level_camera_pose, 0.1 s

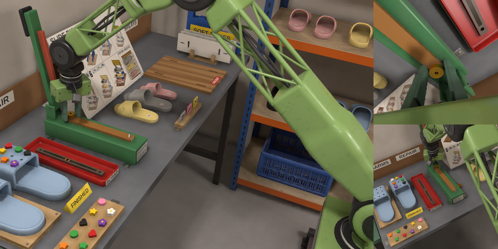R -294 763 1167, -5 100 7, -78 0 -63, 33. Camera 834, 5 54 84, 100 -10 0
R426691542495600507422500437033

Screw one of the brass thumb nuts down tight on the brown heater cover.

R427690542493600505446500416040
